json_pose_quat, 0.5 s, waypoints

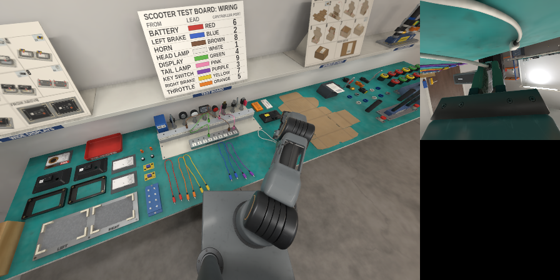R 444 -244 851, -75 23 -62, -30 -96 0, 12. Base. Head 0 55. Camera 12 166 1559, 57 0 -82, 0 -100 0
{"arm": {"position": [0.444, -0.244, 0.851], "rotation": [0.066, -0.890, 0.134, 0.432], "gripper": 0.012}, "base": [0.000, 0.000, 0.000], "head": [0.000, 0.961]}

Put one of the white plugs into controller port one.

{"arm": {"position": [0.444, -0.117, 0.900], "rotation": [0.038, -0.959, 0.193, 0.204], "gripper": 0.000}, "head": [-0.002, 0.959]}
